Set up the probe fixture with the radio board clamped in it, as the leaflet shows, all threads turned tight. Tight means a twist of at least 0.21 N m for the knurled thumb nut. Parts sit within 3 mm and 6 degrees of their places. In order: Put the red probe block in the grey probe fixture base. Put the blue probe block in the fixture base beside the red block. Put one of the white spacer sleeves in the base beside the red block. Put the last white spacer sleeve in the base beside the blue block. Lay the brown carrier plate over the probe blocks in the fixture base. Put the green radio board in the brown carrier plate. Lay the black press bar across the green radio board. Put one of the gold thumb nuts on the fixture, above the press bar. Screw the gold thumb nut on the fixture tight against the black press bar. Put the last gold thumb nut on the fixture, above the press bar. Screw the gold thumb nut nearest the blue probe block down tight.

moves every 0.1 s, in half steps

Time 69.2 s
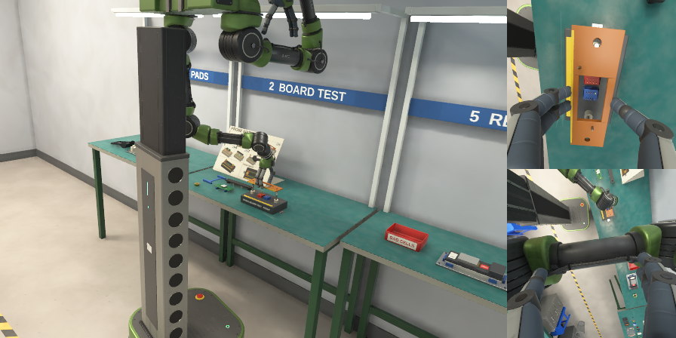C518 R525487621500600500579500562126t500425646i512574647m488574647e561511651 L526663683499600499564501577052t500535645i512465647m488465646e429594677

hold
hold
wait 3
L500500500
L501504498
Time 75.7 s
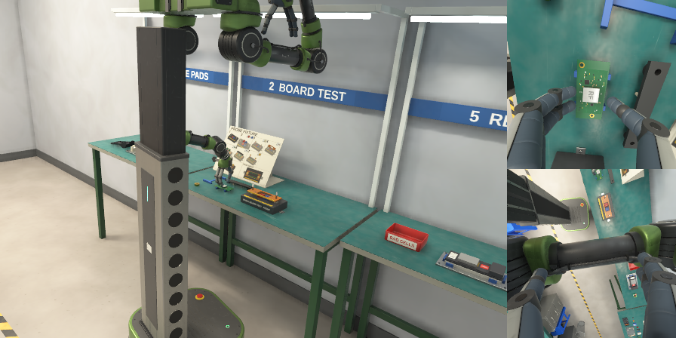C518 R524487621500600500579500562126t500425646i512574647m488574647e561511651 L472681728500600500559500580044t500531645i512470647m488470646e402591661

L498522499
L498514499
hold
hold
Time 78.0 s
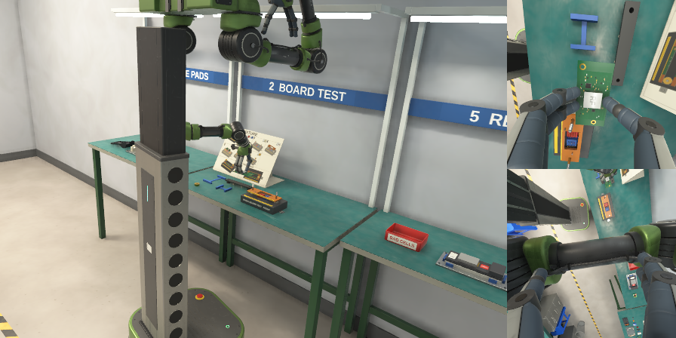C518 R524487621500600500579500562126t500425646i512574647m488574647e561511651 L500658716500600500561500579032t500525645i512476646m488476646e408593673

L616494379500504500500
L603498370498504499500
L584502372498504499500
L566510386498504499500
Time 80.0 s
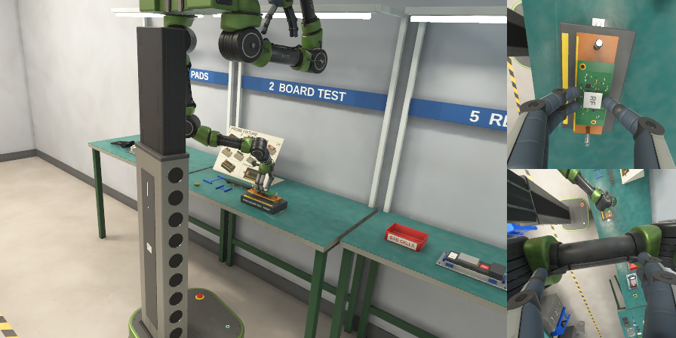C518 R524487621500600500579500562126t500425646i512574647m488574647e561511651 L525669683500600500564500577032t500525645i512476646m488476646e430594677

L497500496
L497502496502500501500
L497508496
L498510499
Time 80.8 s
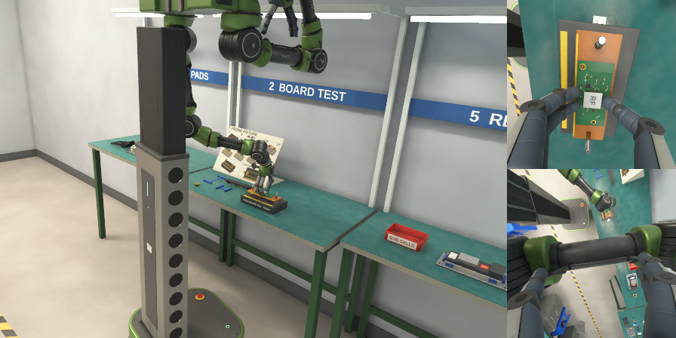C518 R525487621500600500579500562126t500425646i512574647m488574647e561511651 L525672683499600500564500577032t500525645i512476646m488476646e431594677

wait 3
Lt500493498i500506499m500506499
Lt500498500i500501500m500501500
Lt500504500i500496500m500496500
Lt500505500i500495500m500495500
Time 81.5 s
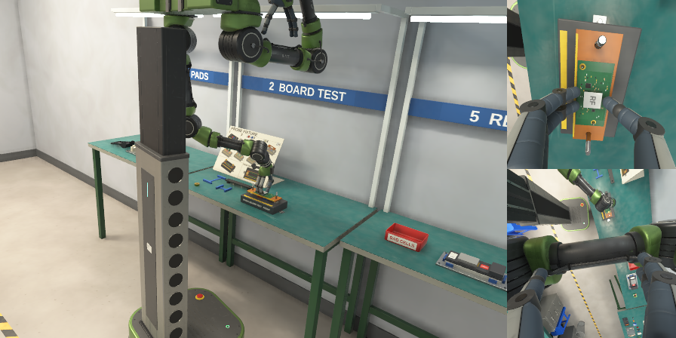C518 R524487621500600500579500562126t500425646i512574647m488574647e561511651 L525673683499600500564500577034t500526645i512475646m488475646e431594677

Lt500506500i500495500m500495500
hold
Li500499500
hold
L498484499t500499500
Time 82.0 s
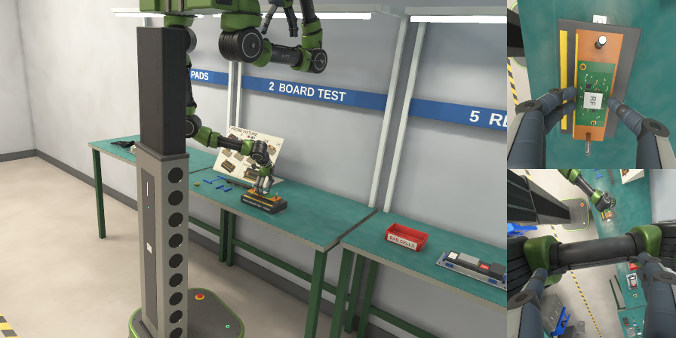C518 R525487621500600500579500562126t500425646i512574647m488574647e561511651 L525673683499600500564500577043t500531645i512471647m488471646e431594677

L497462501
L492436512
L484418528
L464426563
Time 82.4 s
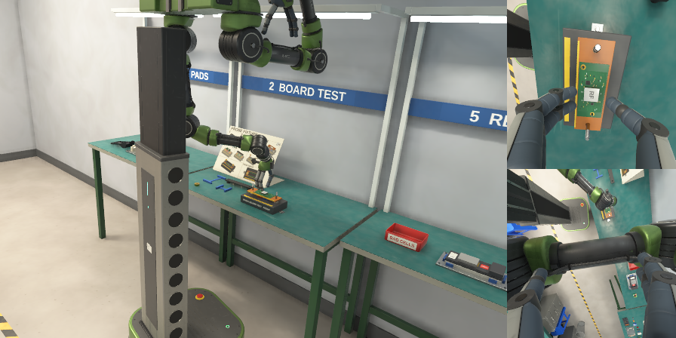C518 R525487621500600500579500562126t500425646i512574647m488574647e561511651 L524664684499600500564500577042t500530645i512471647m488471646e428594677

L444450597500498500500
L428478625
L422494638500496500500
L421510639
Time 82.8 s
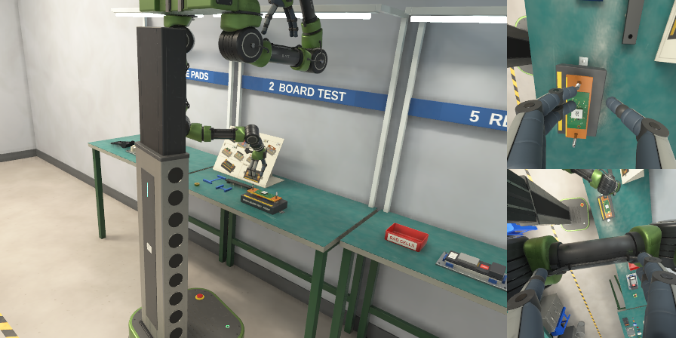C518 R524487621500600500579500562126t500425646i512574647m488574647e561511651 L514658703499600500563501578042t500530645i512471647m488471646e418594677

L422526638501496498500
L425542632503496499500
L427556629503496499500
L432560618
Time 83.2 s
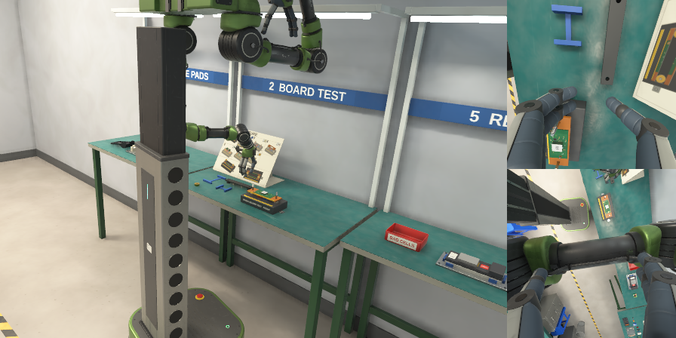C518 R524487621500600500579500562126t500425646i512574647m488574647e561511651 L502664726500600499561501579042t500530645i512471647m488471646e414594675

L440558606
L453552586502498501500
L464546563
L477534538
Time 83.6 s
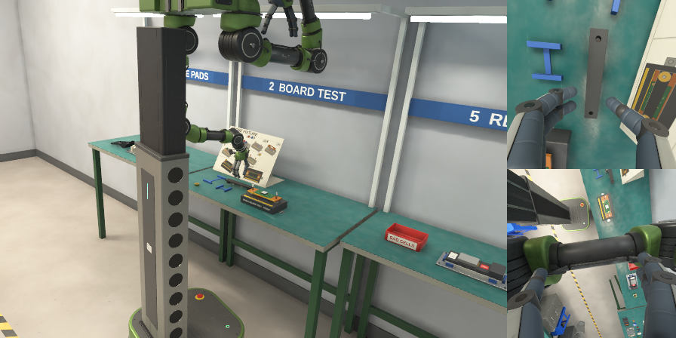C518 R524487621500600500579500562126t500425646i512574647m488574647e561511651 L493673742500600499560501580042t500530645i512471647m488471646e418594675

hold
hold
hold
hold
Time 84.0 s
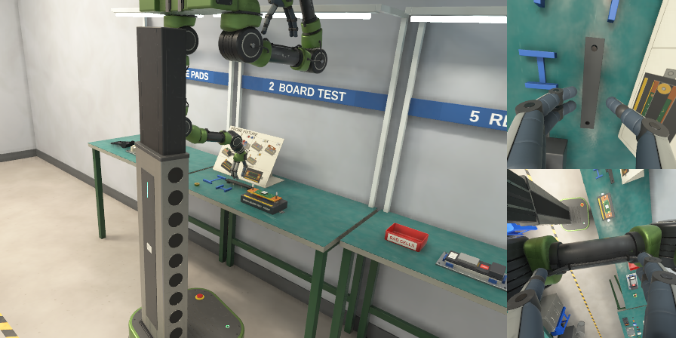C518 R524487621500600500579500562126t500425646i512574647m488574647e561511651 L492676744500600500560500580042t500530645i512471647m488471646e418594676

hold
hold
hold
L501500498
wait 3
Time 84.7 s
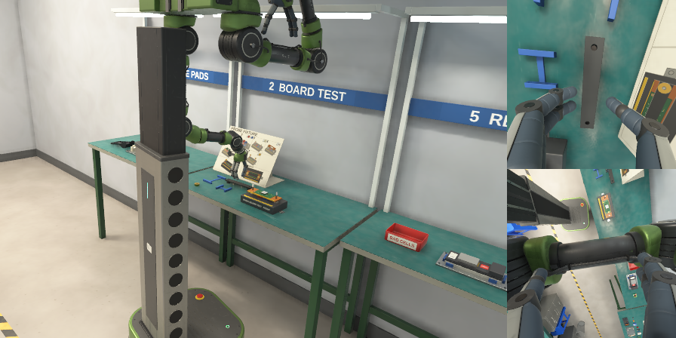C518 R524487621500600500579500562126t500425646i512574647m488574647e561511651 L492676744500600500560500580042t500530645i512471647m488471646e419594676

L499512497
L500526496
L500538496
L500542496
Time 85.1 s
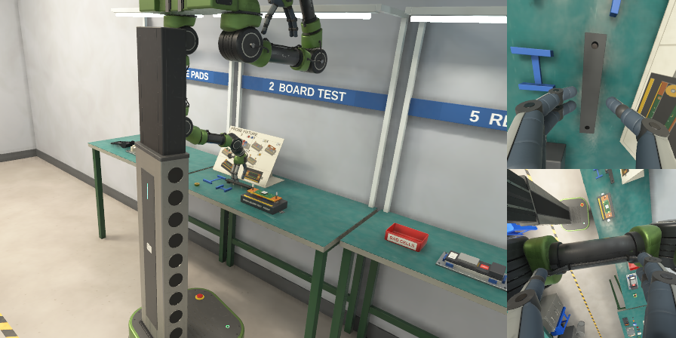C518 R524487621500600500579500562126t500425646i512574647m488574647e561511651 L492680744499600500560500580042t500530645i512471647m488471646e420594677

L499540497
L499532497501498498500
L500522500
L498512499
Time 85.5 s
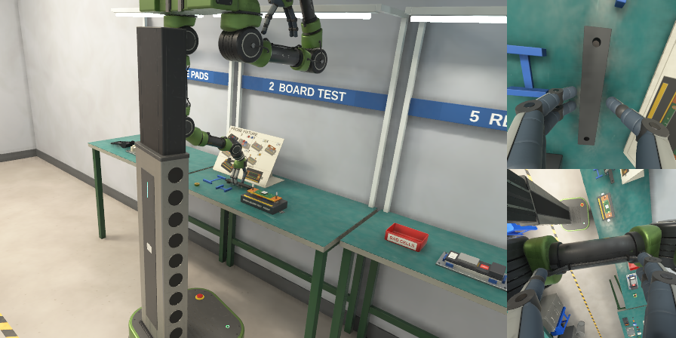C518 R524487621500600500579500562126t500425646i512574647m488574647e561511651 L492685743500600500559500580042t500530645i512471647m488471646e421594678

L498506499
hold
hold
Lt500496500i500504500m500504500
Lt500489500i500512500m500512500
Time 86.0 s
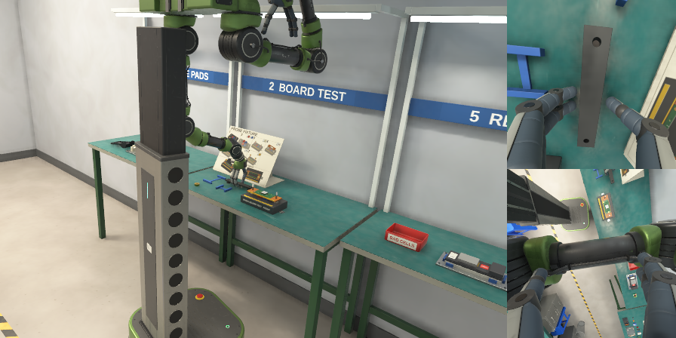C518 R524487621500600500579500562126t500425646i512574647m488574647e561511651 L492686743500600500559500581042t500530645i512471647m488471646e421594678

Lt500489500i500512500
Lt500499500i500501500m500501500
Lt500496498i500503498m500502498
Lt500488495i500508497m500507497
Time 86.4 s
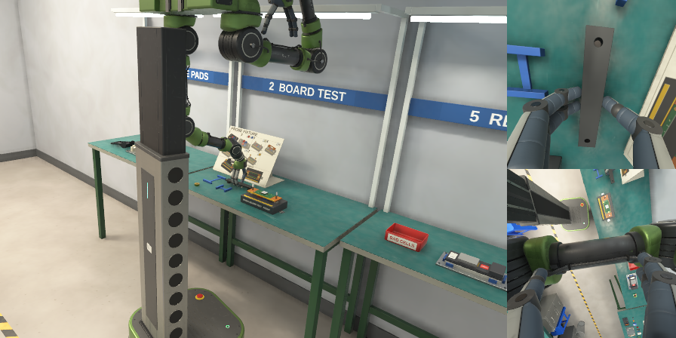C518 R524487621500600500579500562126t500425646i512574647m488574647e561511651 L492686743500600500559500581028t500523645i512478647m488478646e421594678

Lt500484494i500512496m500512496
hold
Lt500485495i500514496m500514496
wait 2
L499476497m500513496
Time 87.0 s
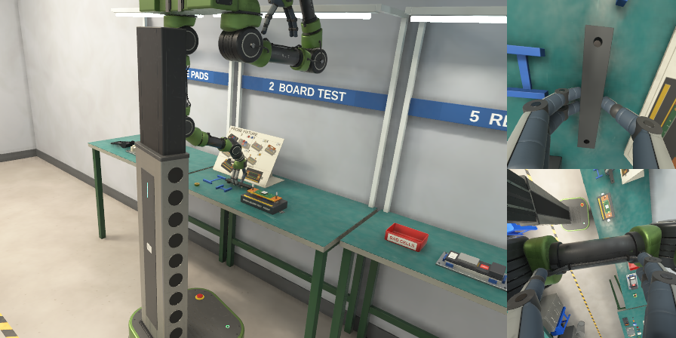C518 R524487621500600500579500562126t500425646i512574647m488574647e561511651 L492686743500600500559500581024t500521644i512479646m488479646e421594678

L499452497
L504418491
L509396482500502500500
L516388468
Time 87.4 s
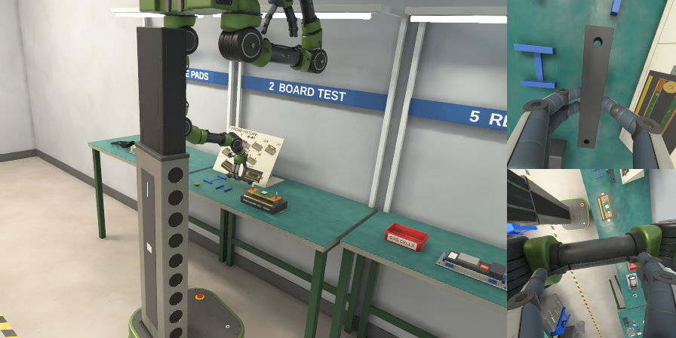C518 R524487621500600500579500562126t500425646i512574647m488574647e561511651 L493675742500600500559500580024t500521644i512479646m488479646e418594675

L524392452
L538414429497502501500
L550436409
L561462387496504503500
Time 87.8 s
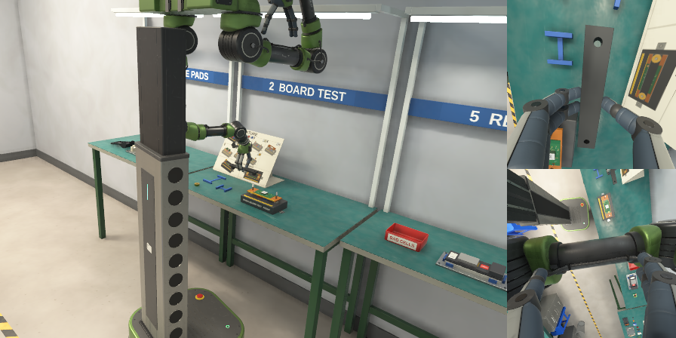C518 R524487621500600500579500562126t500425646i512574647m488574647e561511651 L499660732500600500560500580024t500521644i512479646m488479646e414594674

L571482372
L575492363497504501500
L577498360497504501500
L576498361
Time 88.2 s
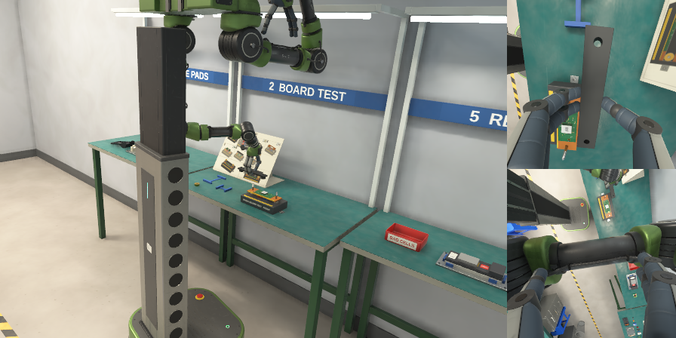C518 R524487621500600500579500562126t500425646i512574647m488574647e561511651 L511657710499600499562501578024t500521644i512479646m488479646e417594677

L573500367497504501500
L566502381
L555504400496502500500
L539514428497502501500
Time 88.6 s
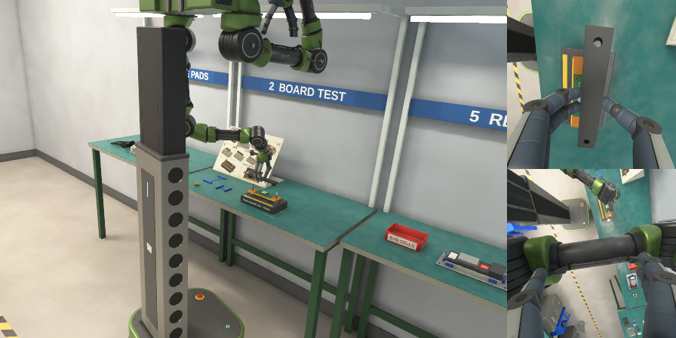C518 R525487621500600500579500562126t500425646i512574647m488574647e561511651 L523658689498600499563502577024t500521644i512479646m488479646e426594678

L523520454
L509518478
hold
hold
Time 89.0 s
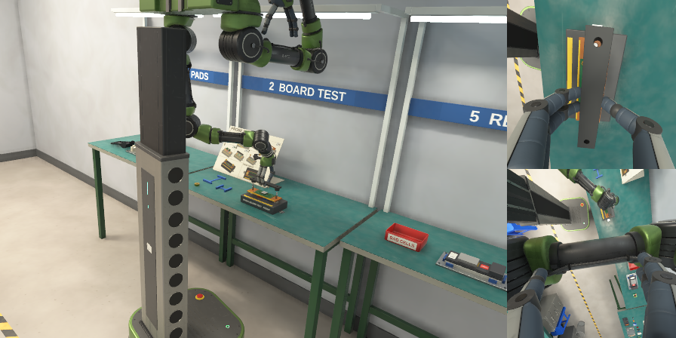C518 R525487621500600500579500562126t500425646i512574647m488574647e561511651 L526661684497600498564503577024t500521644i512479646m488479646e430594677

hold
hold
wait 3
L497498496
L498498495503498499500
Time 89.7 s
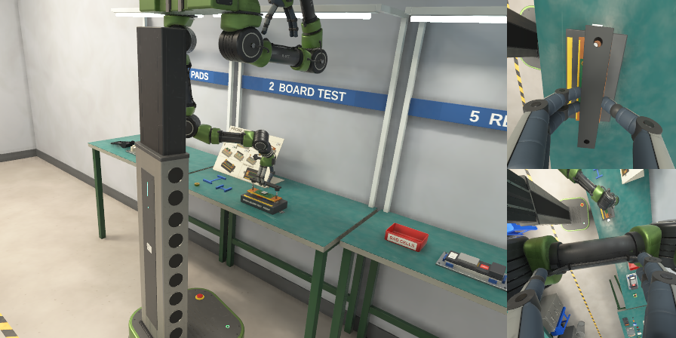C518 R525487621500600500579500562126t500425646i512574647m488574647e561511651 L526661683498600498564503577024t500521644i512479646m488479646e430594677

L498500495
L497502496
L496508498
L496510498
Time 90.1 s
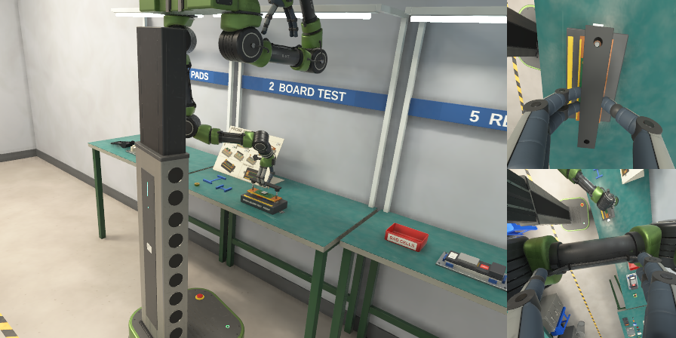C518 R524487621500600500579500562126t500425646i512574647m488574647e561511651 L526662683498600499563502577024t500521644i512479646m488479646e430594677

L498512499
L498512499
L498514499
L497514501
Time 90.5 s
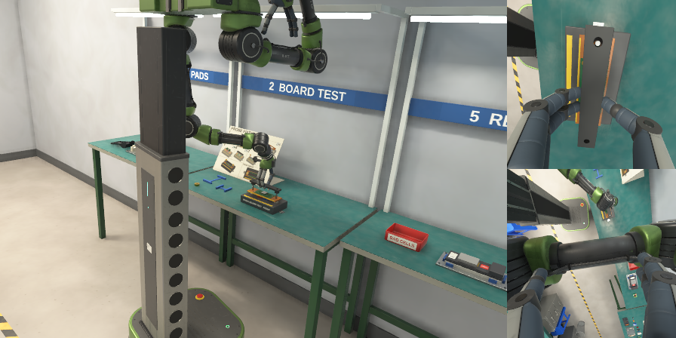C518 R525487621500600500579500562126t500425646i512574647m488574647e561511651 L526664683498600499563502577024t500521644i512479646m488479646e431594677

L498512499
L498512499
L498514499
L498514499
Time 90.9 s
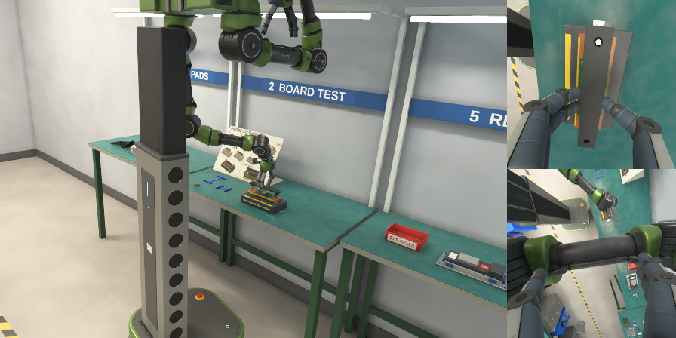C518 R525487621500600500579500562126t500425646i512574647m488574647e561511651 L526666683498600499563502577024t500521644i512479646m488479646e431594677

L497512501
L497512501
L498514499
L498514499
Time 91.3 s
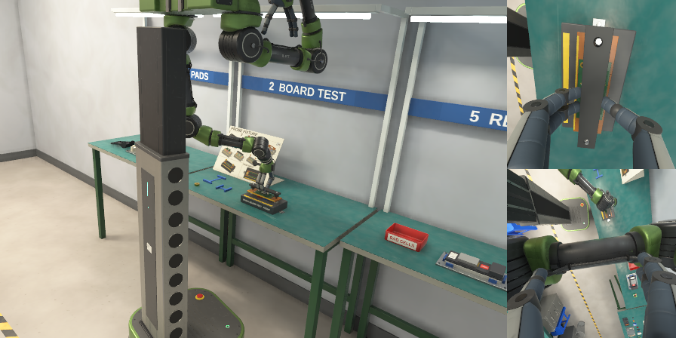C518 R525487621500600500579500562126t500425646i512574647m488574647e561511651 L526669683498600499563502577024t500521644i512479646m488479646e432594677

L498512499
L498512499
L498510499
hold
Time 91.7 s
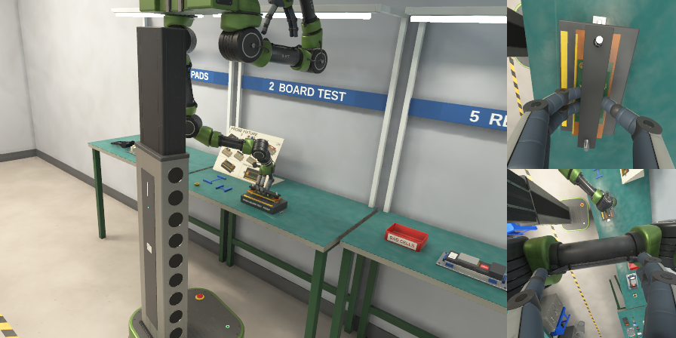C518 R525487621500600500579500562126t500425646i512574647m488574647e561511651 L526671683498600499563502577024t500521644i512479646m488479646e432594677

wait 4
L497500501
hold
hold
hold
Lt500490497i500510497m500509497
Lt500497499i500503499m500503499
Lt500501500i500499500m500499500
Lt500502500i500498500m500498500
Lt500503500i500497500m500497500
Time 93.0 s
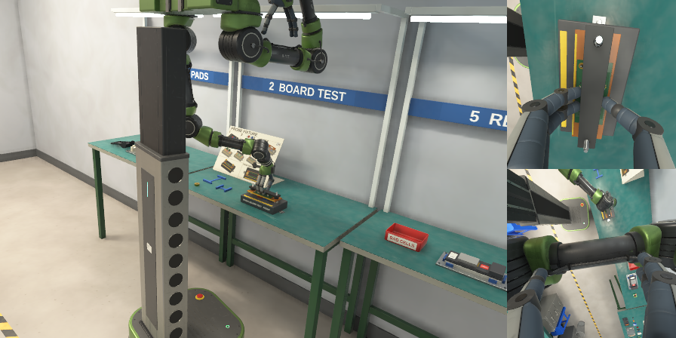C518 R524487621500600500579500562126t500425646i512574647m488574647e561511651 L526672683498600499563502577029t500523644i512477646m488477646e432594677

Li500497500m500497500
Lt500502500m500498500
Lt500502500i500498500
L498494499i500498500m500499500
L498472499t500502501
L498448504500498500500m500499501
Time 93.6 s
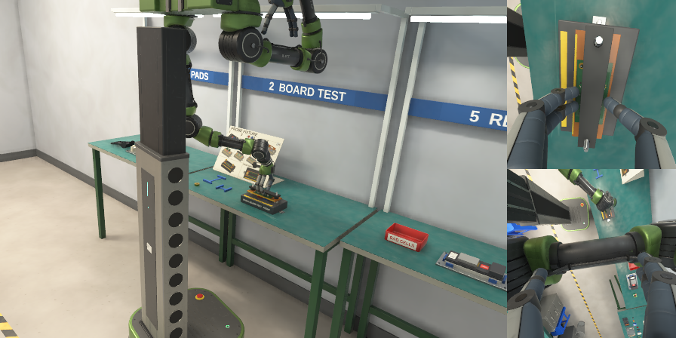C518 R525487621500600500579500562126t500425646i512574647m488574647e561511651 L526671683498600499563502577035t500526645i512474647m488474646e432594677

L493428523500492500500
L480428553500482500500t500501500m500499500
L463452596500466500500
L447484628499452502500
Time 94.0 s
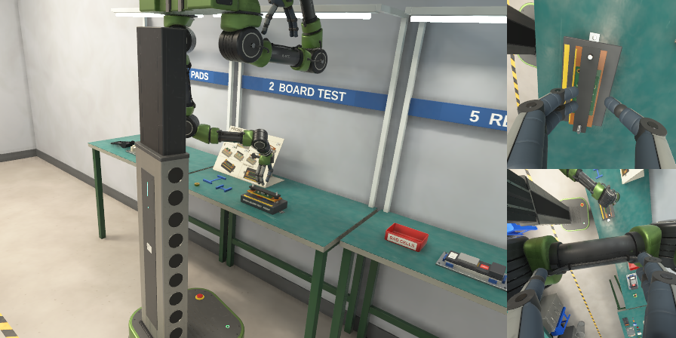C518 R525487621500600500579500562126t500425646i512574647m488574647e561511651 L523660690498600498556502583037t500528645i512473647m488473646e428594678

L433506648499444502500
L420514650499440502500
L409514647500438500500
L397514639502438501500
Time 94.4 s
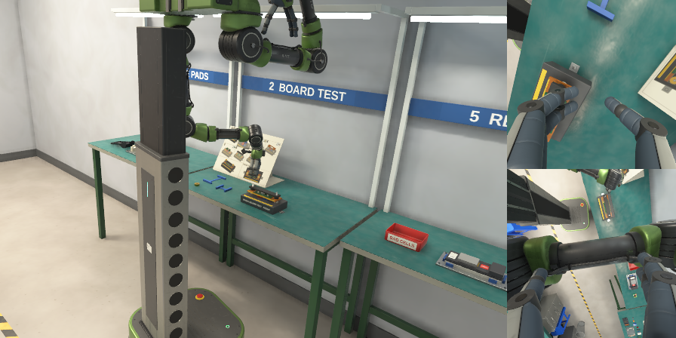C518 R525487621500600500579500562126t500425646i512574647m488574647e561511651 L511661715499600496525504597038t500528645i512473647m488473646e424594679

L386516629502436501500
L376516622502436501500
L368516611502436501500
L361514603504436502500
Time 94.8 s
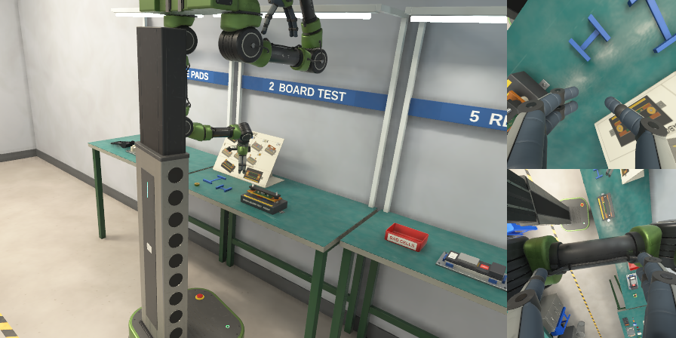C518 R524487621500600500579500562126t500425646i512574647m488574647e561511651 L492664737500600495488505599038t500528645i512473647m488473646e420594677

L354514590504434502500
L346514579504434502500
L340514565504432502500
L334514554504432502500
